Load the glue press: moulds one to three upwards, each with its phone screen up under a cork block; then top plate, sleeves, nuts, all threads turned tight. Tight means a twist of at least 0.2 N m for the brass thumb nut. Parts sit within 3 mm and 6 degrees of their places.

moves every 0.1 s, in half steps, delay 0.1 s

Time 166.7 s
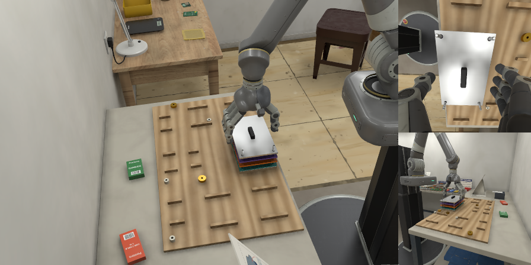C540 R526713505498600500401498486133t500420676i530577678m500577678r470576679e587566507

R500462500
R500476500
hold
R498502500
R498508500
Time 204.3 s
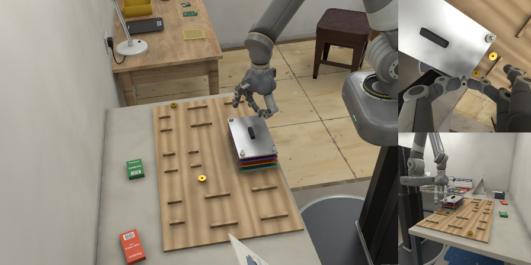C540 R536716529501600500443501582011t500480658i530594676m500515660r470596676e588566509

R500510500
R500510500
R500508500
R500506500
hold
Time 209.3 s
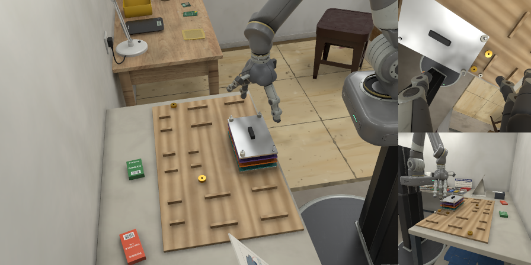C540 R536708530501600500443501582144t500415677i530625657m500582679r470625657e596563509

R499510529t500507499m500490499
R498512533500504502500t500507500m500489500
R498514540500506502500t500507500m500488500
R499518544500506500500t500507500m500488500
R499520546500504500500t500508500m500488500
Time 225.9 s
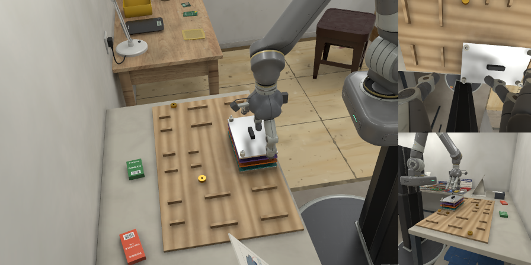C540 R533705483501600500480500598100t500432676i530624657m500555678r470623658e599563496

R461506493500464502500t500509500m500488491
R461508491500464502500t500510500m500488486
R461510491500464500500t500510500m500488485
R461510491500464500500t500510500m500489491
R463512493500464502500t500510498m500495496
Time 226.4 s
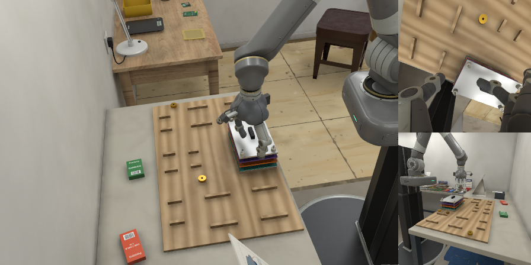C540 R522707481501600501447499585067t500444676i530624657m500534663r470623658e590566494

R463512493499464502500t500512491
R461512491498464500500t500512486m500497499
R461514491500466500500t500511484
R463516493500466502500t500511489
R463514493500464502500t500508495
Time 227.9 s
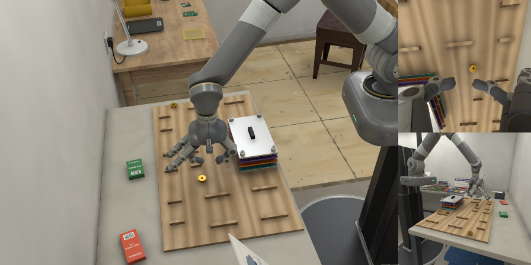C540 R491721474499600500400499498035t500469658i530622660m500527660r470624657e562584495

R476520494500478502500
R481518497500482500500
R485516498500486500500
R489516499499490502500i500503497
R493516498499494502500
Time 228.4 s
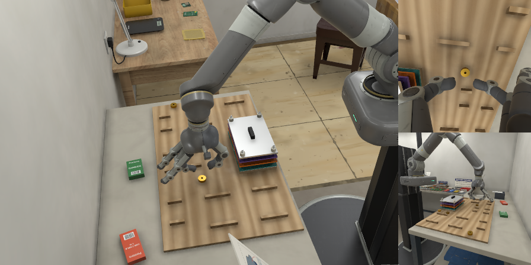C540 R485726473499600500402499479035t500470658i530621660m500528660r470625657e556590496

R496514501500496500500
R498512500i500503497
R500510500
R500506500i500503497
R500504500i500503497
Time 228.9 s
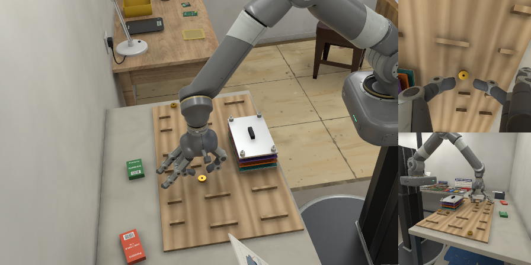C540 R484730473498600500403498477035t500470658i530619662m500528660r470625657e554593496

Ri500503497
Ri500503497
Ri500503497
Ri500504496
hold
Ri500506495
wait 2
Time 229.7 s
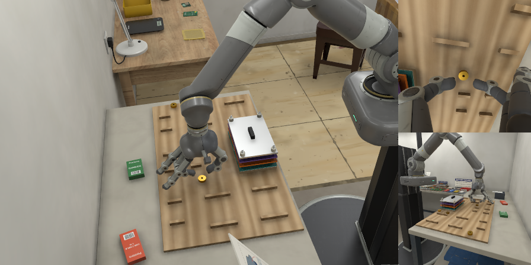C540 R484730473498600500403498477034t500470658i530616664m500528660r470625657e553593496

R500510500i500505496
R502520501i500505496
R500524502i500505496
R500524500i500504496
R500522500
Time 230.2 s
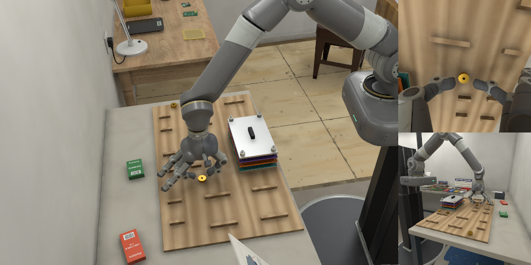C540 R484734473498600500403498477034t500470658i530622659m500528660r470625657e552595496

R500516500
R500512500
R500510500t500504500m500496500
R500506500t500505500m500495500
R500504500m500495500
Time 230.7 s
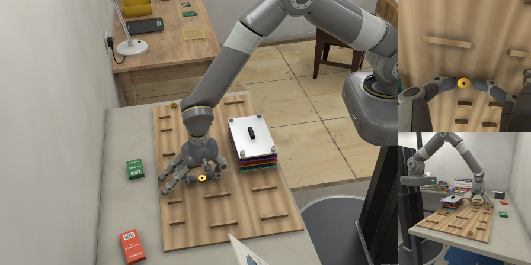C540 R484738473498600500403498477031t500471658i530624657m500526660r470625657e550598495

Rt500504500m500495500
Rm500495500
Rt500503500m500495500
Rt500499500m500499500
Rt500500499i500498502m500497498r500497502
Rt500502498i500493506m500495497r500494506
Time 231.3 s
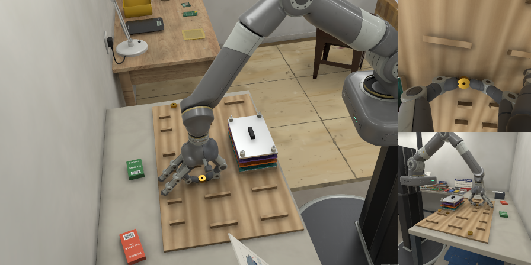C540 R484739473498600500403498477021t500475658i530624657m500520660r470625657e550598495

Rt500504498i500493506m500493497r500493506
Ri500492506m500494497r500492506
Rt500505498i500492506m500493497r500492506
Ri500492506r500492506
R502500500i500492505r500492505
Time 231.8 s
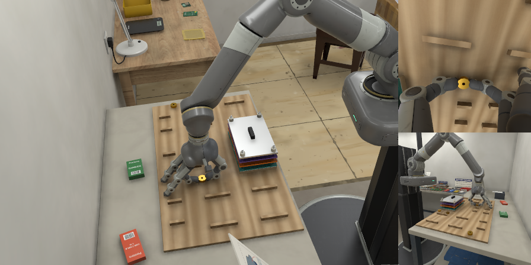C540 R484739473498600500403498477020t500475657i530616664m500518659r470616664e550598495

R502492500i500492505r500492505
R504484501500496498500i500492505r500492505
R507474502500488498500i500492505r500492505
R509462504502480500500i500492505r500492505
R514458505502470500500i500492504r500492505
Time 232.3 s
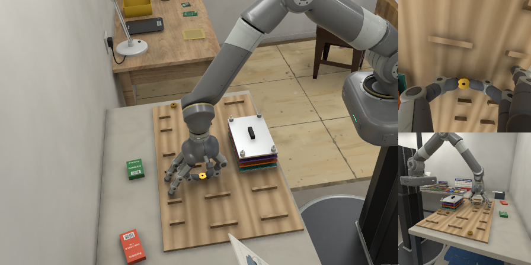C540 R485735473498600499404498473019t500476657i530606671m500518659r470606671e552595497

R519458503500462498500i500493503r500493503
R524460506500452498500
R526462506500446500500i500496502
R528466505500444500500i500498501r500498501
R529470507501442498500
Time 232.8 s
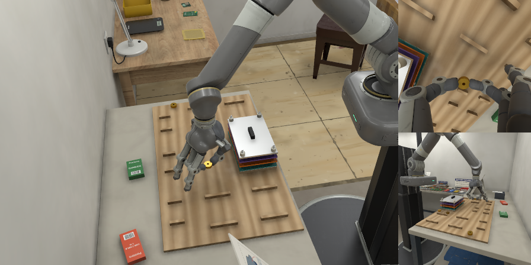C540 R491724474498600499422498437019t500476657i530596675m500518659r470596675e558587502

R529474507501442498500
R529476507500440500500
R529478507500440500500
R529478507501440498500
R529480507501440498500
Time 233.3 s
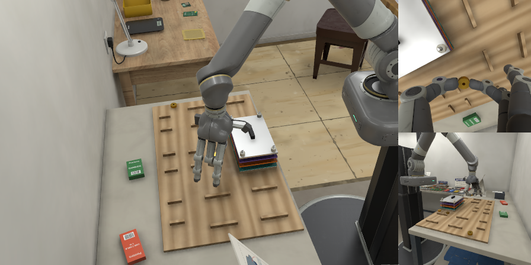C540 R499716476499600498469498405019t500476657i530595676m500518659r470595676e565581509

R529482507500440500500
R531484507500440500500
R531484507502440500500
R529486507502440500500
R531488507500440500500
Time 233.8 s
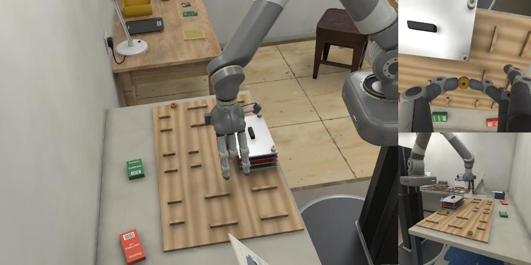C540 R507711478500600499528500404019t500476657i530595676m500518659r470594676e571576515

R531488507500442500500
R528490505501444498500
R524494504501448498500
R522498505500456500500
R518500506500464500500
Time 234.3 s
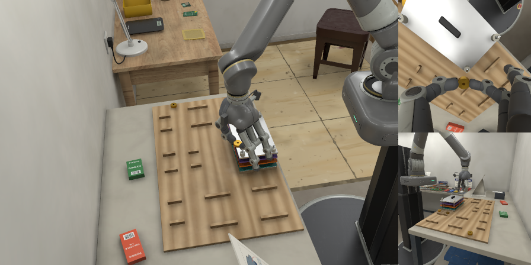C540 R515709479500600500574500433019t500476657i530595676m500518659r470594676e576573519

R514502505500474500500
R508506500500484500500
R504510501500490500500
R502510501
R500510502
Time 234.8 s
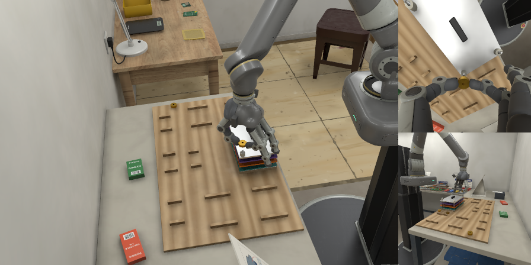C540 R518710480500600500588500452019t500476657i530595676m500518659r470594676e577573521

hold
hold
hold
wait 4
R500502500
R500506500
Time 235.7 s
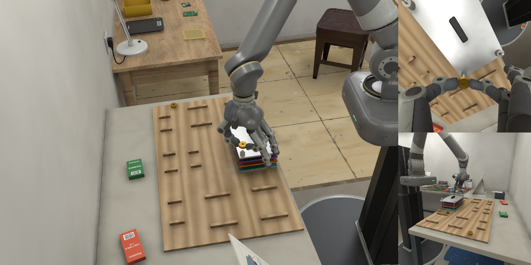C540 R518711480500600500588500452019t500476657i530595676m500518659r470594676e577573521

R500508500
R500506500
R500508500
R500510500
R500510500
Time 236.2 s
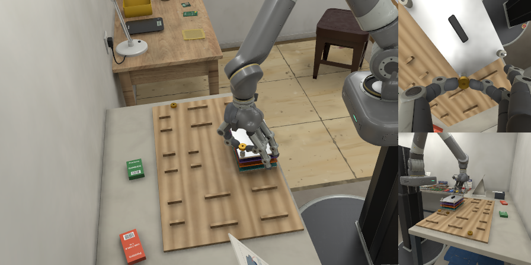C540 R518714480500600500588500452019t500476657i530595676m500518659r470594676e575574521

R500510500
R500510502
R500506502
R500504500
R500504500
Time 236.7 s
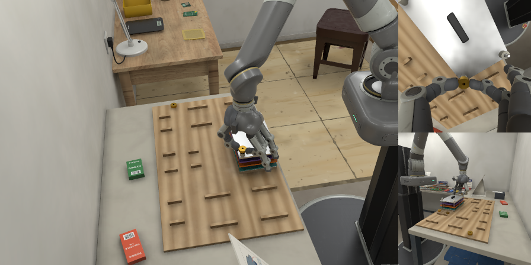C540 R518716481500600500588500452019t500476657i530595676m500518659r470594676e573575521

R500504500
R500504500
R500504500
R500500500
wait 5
R500500500500542500500
R500500500500584500500t500505499m500492497
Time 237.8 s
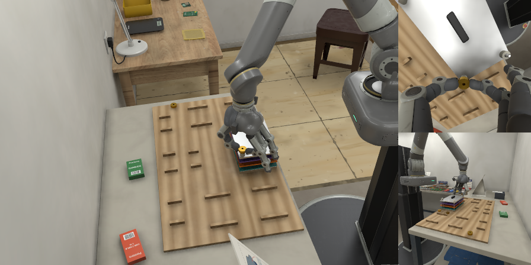C540 R518716480500600500588500452019t500476657i530595676m500518659r470594676e573576521

R500502498500598500500
R500502500500598500500
R500500500500596500500
R500502500500596500500
R500502500500598500500
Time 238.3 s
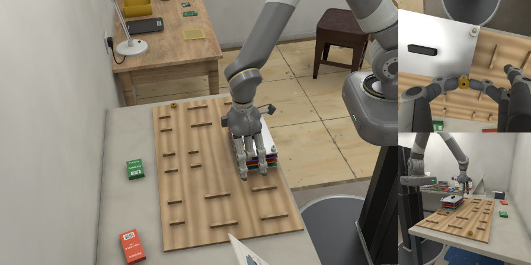C540 R518716480500600500518500402019t500476657i530595676m500518659r470594676e575573513

R500500500500598500500
R500502500500596500500
R502502500500598500500
R502502500500598500500
R502502500500596500500
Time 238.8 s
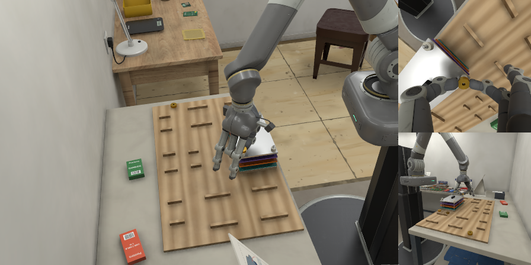C540 R517716481500600500431500428019t500476657i530595676m500518659r470594676e577572506

R502502500500596500500
R502502500500598500500
R502502500500598500500
R502502500500596500500
R502502500500596500500
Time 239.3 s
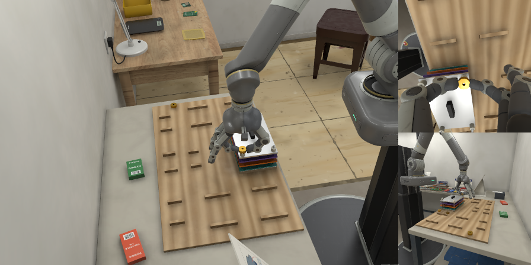C540 R517716481500600500401500514019t500476657i530595676m500518659r470594676e578572499

R502502500500590500500t500503499m500493498
R501502498500556500500t500501499m500498499
R501502498500520500500t500499500m500501500
Rt500498500m500502500
Rt500496500m500502500
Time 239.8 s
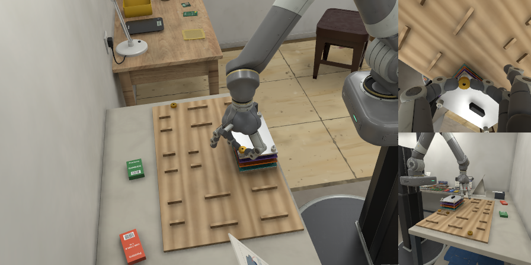C540 R518716481500600500429500570021t500476657i530595676m500520660r470594676e580571494

Rt500495500m500503500
Rt500497500m500503500
hold
Ri500510495m500502500r500510495
Ri500519489m500502500r500519490
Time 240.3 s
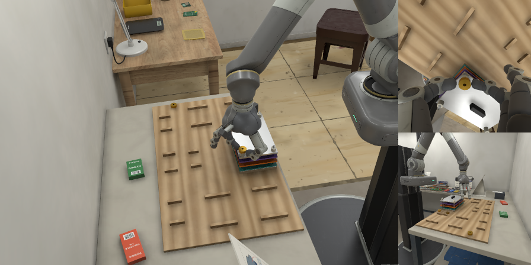C540 R518717481500600500428500570029t500472657i530595676m500524660r470595676e580571494

R500500500500482500500i500520488r500523486
R500500500500442500500i500518488
R498500500500414500500i500511492r500509493
R498500500500406500500i500508494r500507494
R500500500500404500500r500505495
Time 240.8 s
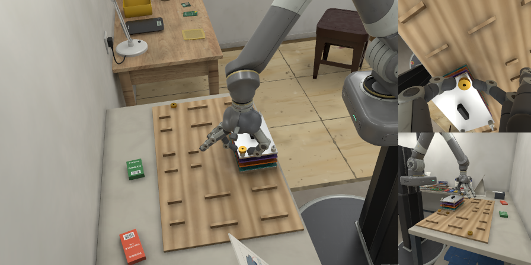C540 R518717481500600500404500529031t500471657i530621660m500526660r470620661e579572496

R500500500500404500500i500503497r500504496
R502500500500406500500i500501499
R500500500500406500500
R500500500500406500500
R500500498500406500500
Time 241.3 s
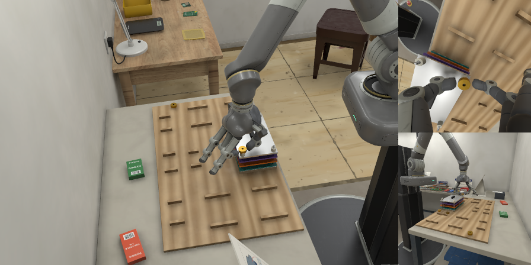C540 R518717481500600500419500441031t500471657i530625657m500526660r470624657e577572503

R502500500500406500500
R502500500500406500500
R500500500500404500500
R500500500500406500500
R500500502500406500500
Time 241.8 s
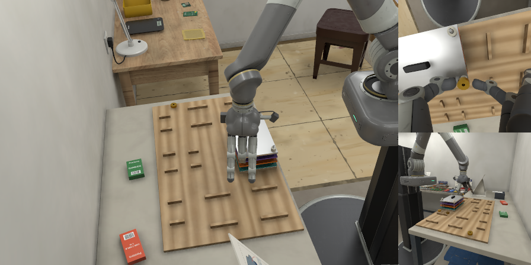C540 R518717480500600500499500400031t500471657i530625657m500526660r470624657e575573511

R502502501500406500500
R500502500500406500500
R500500500500406500500
R500500500500424500500t500505500m500495500
R502500501500462500500
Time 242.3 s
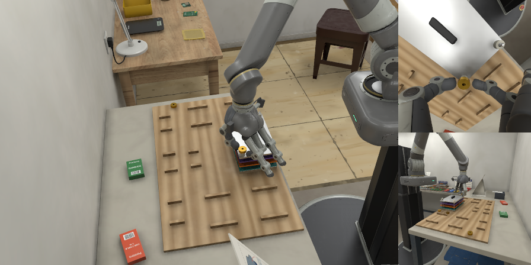C540 R518717480500600500577500437031t500471657i530625657m500526660r470624657e573575518

R500500500m500495500
R500500500500502500500t500499500m500495500
R500500500t500498500m500495500
R500498500500502500500t500499500m500499500
R500500500500520500500t500502499i500498502m500497498r500498502
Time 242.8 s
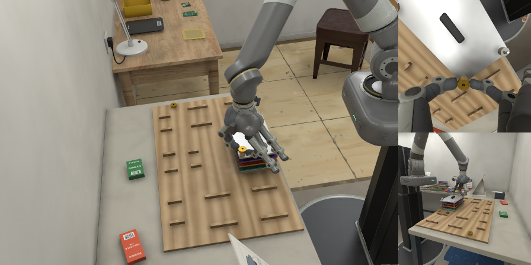C540 R518717480500600500583500444022t500473658i530625657m500519660r470624657e573576520

R498500500500558500500t500504499i500494505m500494497r500494505
R498500499500586500500t500505498i500493506m500492496r500493506
R498500499500596500500i500492506r500492506
R498498500500596500500t500506498i500492506m500491496r500492506
R498498500500594500500i500492506r500492506
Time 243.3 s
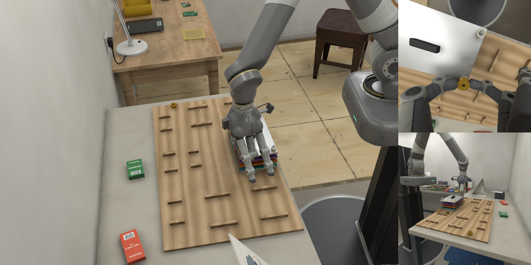C540 R518717480500600500530500405020t500475657i530617664m500518659r470616664e574574515

R498500500500594500500i500492505r500492505
R498500500500594500500i500492505r500492505
R498498500500596500500i500492505r500492505
R498498500500594500500i500492505r500492505
R500500500500594500500i500492504r500492504
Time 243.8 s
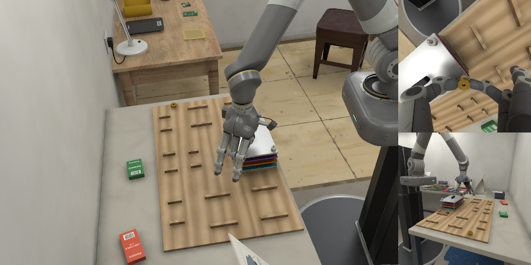C540 R518717480500600500442500418019t500476657i530605672m500518660r470604672e576573507

R500500502500594500500i500495502r500493503
R500500502500594500500
R500500502500596500500i500496502r500497502
R500500502500596500500
R500500502500594500500
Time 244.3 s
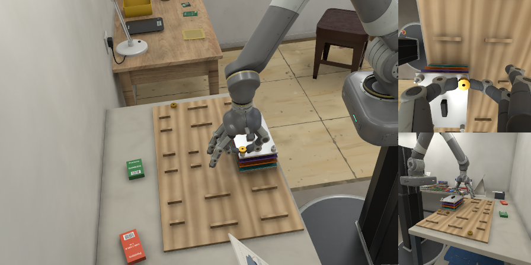C540 R517717481500600500400500497019t500476657i530597676m500518660r470596676e578572500

R502500501500594500500
R502500501500594500500
R502500500500576500500t500503499m500495498
R502498500500540500500t500501500m500499500
Rt500498500m500501500
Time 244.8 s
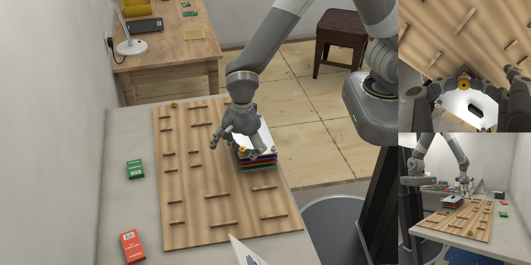C540 R517717481500600500428500569020t500476657i530594677m500519660r470595677e579572493

R500500500t500497500m500502500
Rt500496500m500503499
Rt500495500i500507496m500505500r500507496
Rt500498500i500517491m500505500r500517491
Ri500517490r500522486
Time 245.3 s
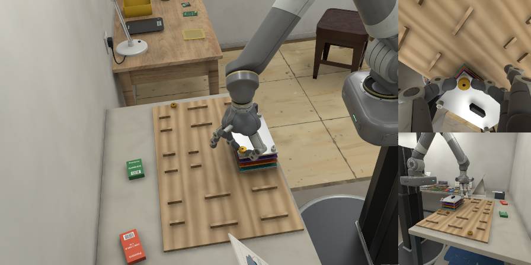C540 R518717481500600500429500570029t500471658i530598675m500524660r470599675e579572493

Ri500516490r500519487
Ri500514490r500511491
R500500500500488500500i500511491r500509492
R500500500500450500500i500507494r500505496
R500500500500416500500r500505496
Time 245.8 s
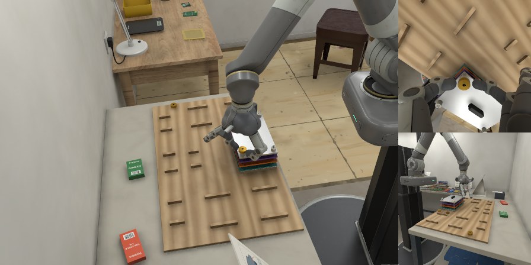C540 R518717481500600500423500563032t500471658i530621660m500526660r470620661e579572493

R500500500500404500500i500502498e492500535
R500500500500402500500i500501499
R500500500500402500500r500502498
R501500498500402500500
R502500500500402498500
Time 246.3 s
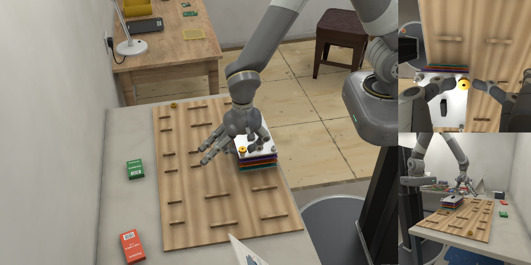C540 R517717481500600500403500476032t500471658i530624657m500526660r470623659e578572501

R500500500500404498500r500503497
R500500500500404500500
R500500500500404500500
R502500500500402500500
R500500500500402500500
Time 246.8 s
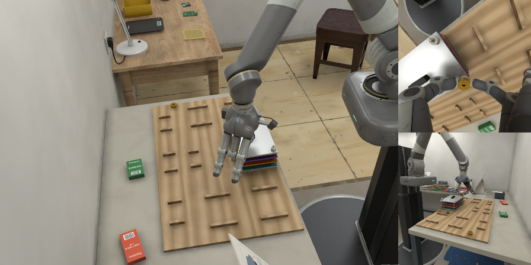C540 R518717480500600500463500407032t500471658i530624657m500526660r470622659e576573508

R500500500500404500500
R502500500500404500500
R502500501500402498500
R500500502500416500500t500505500m500495500r500502498
R498500500500454500500
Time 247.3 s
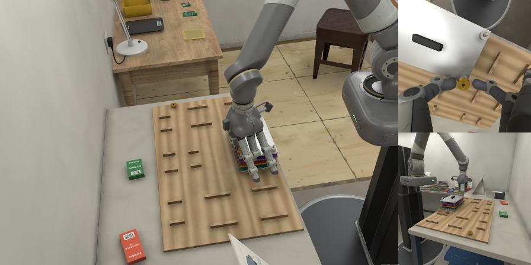C540 R518717481500600500553500415031t500471658i530624657m500526660r470622659e574575516

Rm500495500
Rt500503500m500495500r500503497
Rt500498500m500495500
R502500500500502500500t500499499m500499499
R500500500500514500500t500501499i500497502m500496498r500502498
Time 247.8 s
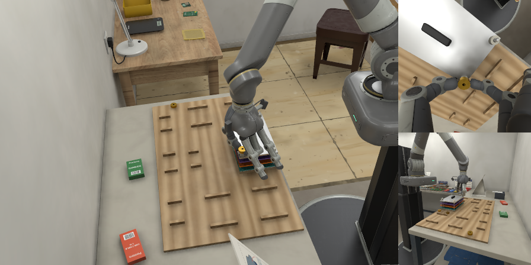C540 R518717480500600500563500422022t500474658i530624657m500520661r470621661e573575518

R500500500500552500500t500504498i500493506m500494496r500498501
R500500500500584500500t500505498i500492506m500492496r500494505
R500500500500596500500t500506498i500492506m500492496r500493505
R498498500500598500500i500492506m500492497r500495504
R500498500500598500500i500492505r500496503
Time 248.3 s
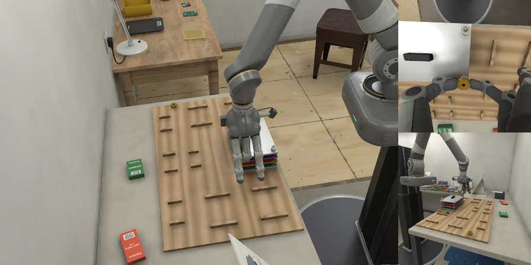C540 R518717480500600500503500400020t500475657i530615664m500519659r470612667e574574513

R500500500500596500500i500492505r500494504
R500500500500596500500i500492505r500497502
R500498500500598500500i500492505
R500498500500598500500i500492504r500499501
R500500500500596500500i500492504
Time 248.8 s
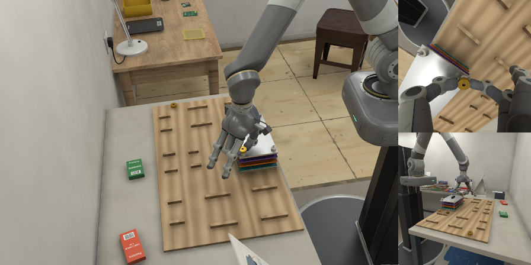C540 R517717481500600500421500439020t500476657i530603672m500519660r470608670e576572505

R500500500500596500500i500493504
R500500500500598500500r500501499
R500500500502598500500
R502500500502596500500r500501500
R502500500500596502500r500497502
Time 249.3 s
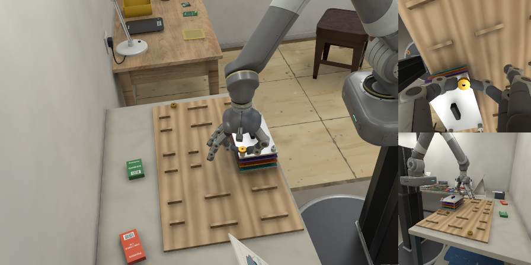C540 R517717481501600500404501528020t500476657i530595676m500519660r470607670e578572498

R502498500500584502500t500503499m500494498r500497502
R500500500500546500500t500501500m500498500r500501499
R500500500500514500500t500499500m500501500r500503498
Rt500497500m500502500r500503498
Rt500496499m500503499
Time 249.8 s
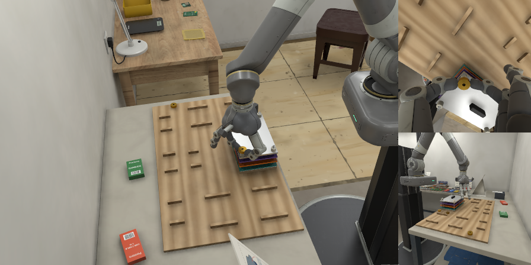C540 R518717481500600500429500571022t500475658i530595677m500520661r470604673e580572493

Rt500495500m500504499
R500500500t500498500
Ri500513493m500503500r500513491
Ri500517491m500502500r500512491
Ri500522486r500517487
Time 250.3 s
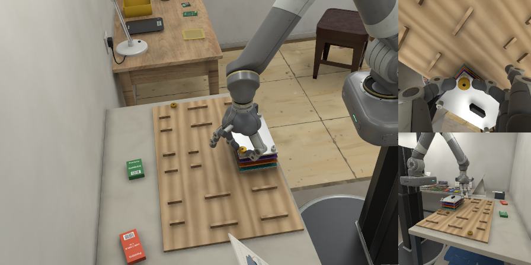C540 R518717481500600500429500570031t500471657i530601673m500525660r470608670e579572493

R500500500500474500500
R500500500500430500500i500511491r500511491
R500500500500404500500i500508494r500509492
R500500500500398500500r500508493
R500500498500398500500r500505496
